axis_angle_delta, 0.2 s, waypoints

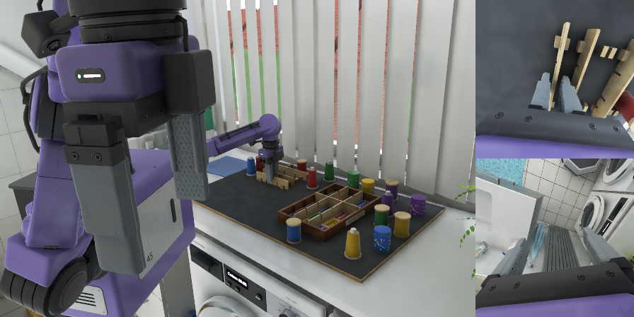R 403 -409 494, 0 0 -100, 0 100 0, 94. L 193 731 44, 0 0 -100, 50 87 0, 20. Base. Camera 546 -631 622, -32 89 -33, 95 31 -7

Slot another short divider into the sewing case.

right position: 0.0 0.0 0.0
left position: -0.1 0.0 0.0; gripper: 0.0
base: 0.0 0.0 0.0
